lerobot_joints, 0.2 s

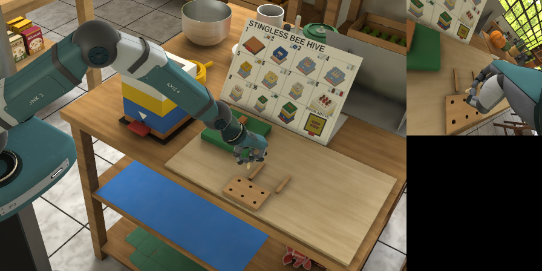R joints -49 48 89 6 0, 482 510 92, 1 0 -100, 65 76 1, 0, tips 18 35 106, 19 53 108, 7 44 65. Torso joints 708. Base. Camera 904 -393 1053, -41 63 -66, 82 57 4
{"j1.pos": -49.1, "j2.pos": 47.7, "j3.pos": 89.0, "j4.pos": 5.9, "j5.pos": -0.5, "grip.pos": 0, "thumb_x.pos": 17.5, "thumb_y.pos": 35.0, "thumb_z.pos": 106.2, "index_x.pos": 19.3, "index_y.pos": 53.2, "index_z.pos": 107.9, "middle_x.pos": 6.8, "middle_y.pos": 43.6, "middle_z.pos": 64.5, "t1.pos": 708.3, "forward.pos": 0.0, "left.pos": 0.0, "turn_left.pos": 0.0}

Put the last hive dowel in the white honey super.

{"j1.pos": -53.1, "j2.pos": 42.6, "j3.pos": 93.6, "j4.pos": 6.7, "j5.pos": -0.4, "grip.pos": 1, "thumb_x.pos": 18.3, "thumb_y.pos": 38.1, "thumb_z.pos": 104.7, "index_x.pos": 19.9, "index_y.pos": 49.6, "index_z.pos": 105.9, "middle_x.pos": 6.8, "middle_y.pos": 43.6, "middle_z.pos": 64.4, "t1.pos": 708.2, "forward.pos": 0.0, "left.pos": 0.0, "turn_left.pos": 0.0}
